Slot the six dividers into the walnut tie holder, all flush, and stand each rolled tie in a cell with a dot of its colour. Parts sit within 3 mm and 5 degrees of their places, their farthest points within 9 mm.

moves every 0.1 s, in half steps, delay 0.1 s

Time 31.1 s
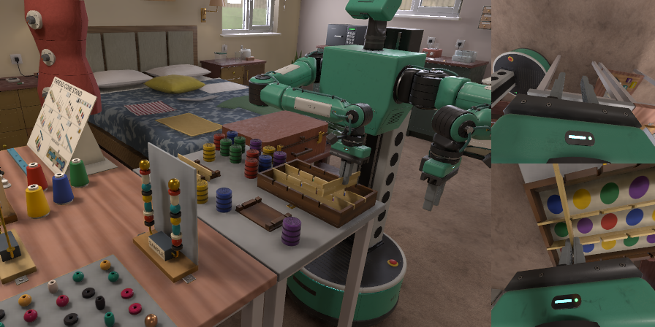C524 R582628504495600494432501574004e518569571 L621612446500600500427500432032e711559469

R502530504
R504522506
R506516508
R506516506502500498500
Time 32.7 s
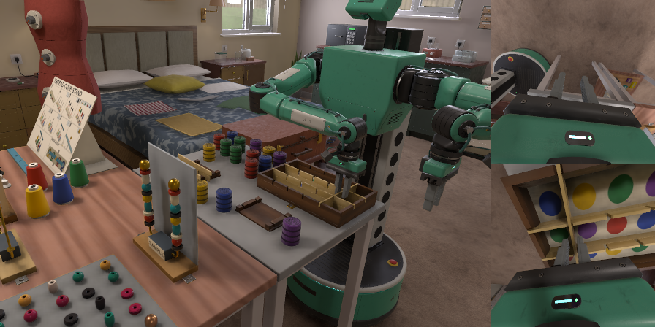C524 R581635503501600500433501574017e519576572 L621612446500600500427500432032e711559469

R496462498500500500483
R500494502
R500508502
R500520504
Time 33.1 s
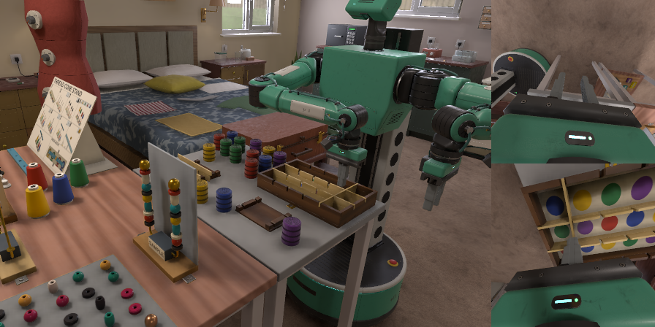C524 R580628502501600500433500574000e518571571 L621612446500600500427500432032e711559469

R500526502
R500530502
R500530502
R502532502
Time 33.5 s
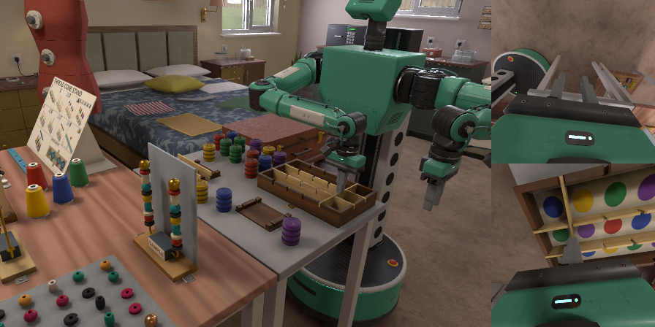C524 R580634502501600501433500574000e519574572 L621612446500600500427500432032e711559469

R502532504
R502536504
hold
hold
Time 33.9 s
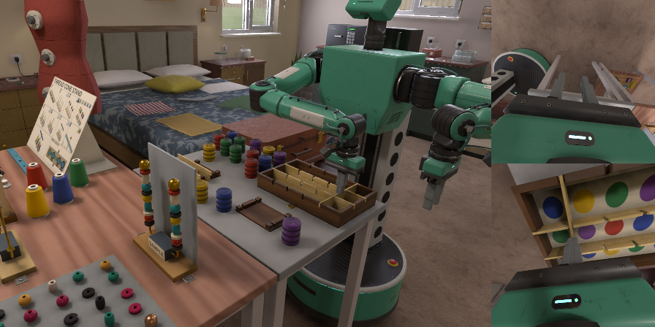C524 R580634502501600500433501574000e519575572 L621612447500600500427500432032e711559469

hold
R500496504500498500500
R492462506500494500532
R463444520500482500500e467466521
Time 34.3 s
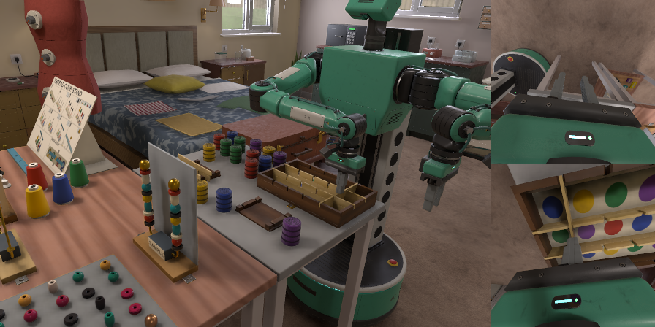C524 R580633502500600500432500573000e519575572 L621613446500600500427500432032e711559469

R432448539500472500500e444468544
R408472548498466498500e433482561
R398490548500464498500e433488567
R394500549500464500500
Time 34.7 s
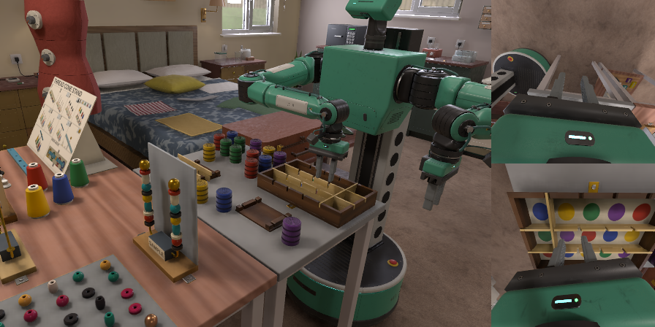C524 R565625509501600500418501557032e508569580 L621612446500600500427500432032e711559469

R398500548500464500500
R400498548500464500500
R400498548502464502500
R398500548502464502500
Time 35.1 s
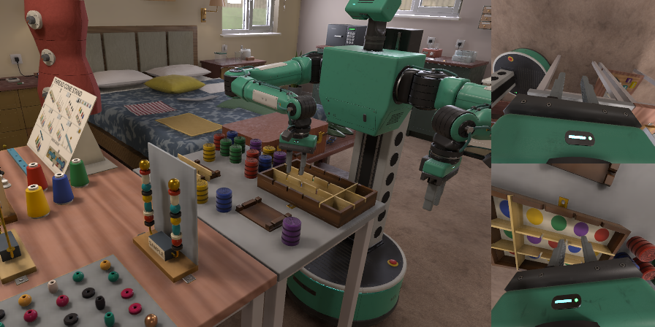C524 R543626518501600500406501534032e495568596 L621612446500600500427500432032e711560469

R398500548500464500500e463488572
R398498548500464500500
R396498549500464500500
R396500549500464500500
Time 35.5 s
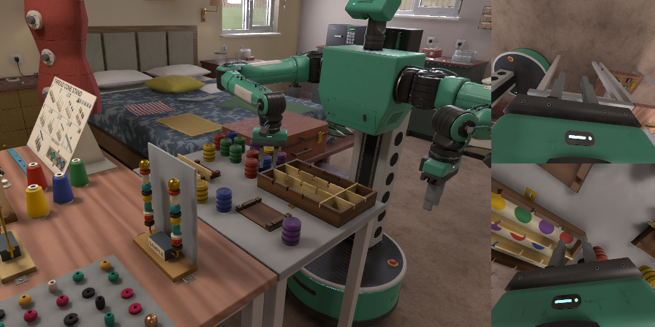C524 R521626528501600500400501508032e486566612 L621612446500600500427500432032e711559469

R396500549500464500500
R398498548500464502500
R400498548500464502500e487492559
R398498548500464500500e488488557
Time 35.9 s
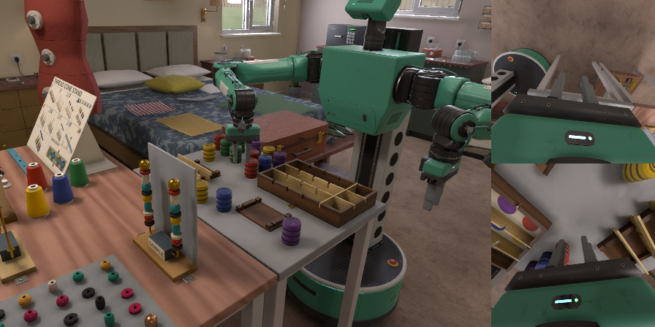C524 R501626536501600500401501484032e481566627 L621612446500600500427500432032e712559469

R398498548500464500500 Le496500498
R398500548500464500500
R400498546500464500500
R402502548500464500500
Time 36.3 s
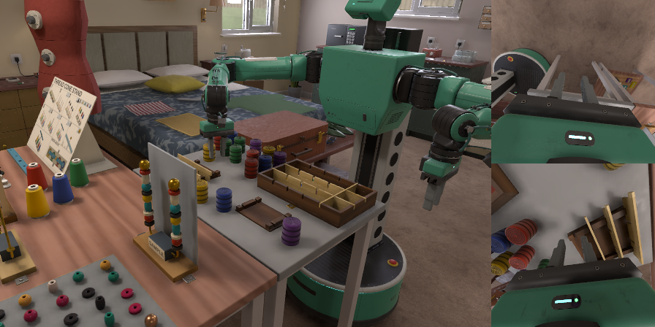C524 R479626546501600500409501459032e479564639 L621612446500600500427500432032e712559469

R404498544498464502500
R424498537498468502500
R443498528500474502500
R469500517500484500500
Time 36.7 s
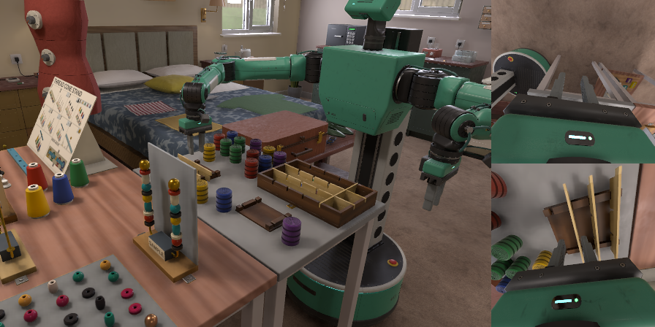C524 R458626555501600500424501436032e479565646 L621612446500600500427500432032e712559469

hold
hold
hold
hold
